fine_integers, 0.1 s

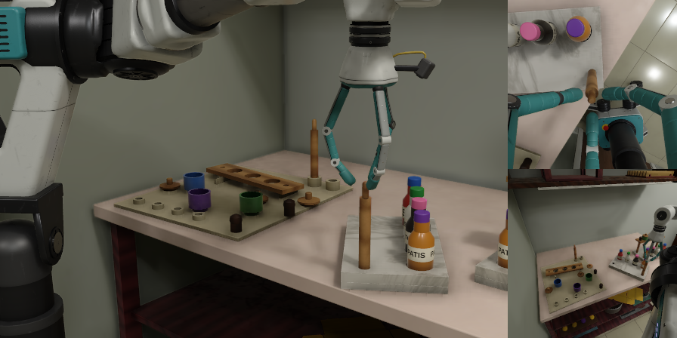R 118 -525 177, 0 2 -100, -80 60 1, 27, tips 0 -20 199, 17 10 200, -18 10 200. Base. Camera -902 -482 467, 96 12 -26, 12 -99 -3
11771,-52480,17651,-14026,27996,208,2749,0,-2003,19932,1746,1002,19969,-1759,1007,19957,0,0,0

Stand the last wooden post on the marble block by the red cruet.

13661,-52190,19850,-14132,27929,207,2723,0,-2024,19937,1737,996,19974,-1759,1017,19964,-2,-5,0
